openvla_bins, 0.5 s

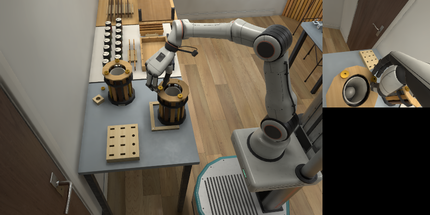R -4 -105 1244, -1 64 77, -77 48 -41, 27, tips 21 42 176, 33 91 177, 9 91 178, -14 57 94, -30 55 85. Base. Camera 1950, 0 -64 -77

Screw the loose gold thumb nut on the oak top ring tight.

128 128 129 126 103 101 51 128 128 128 128 128 128 128 128 128 128 128 128 128 128 128 128 128 128
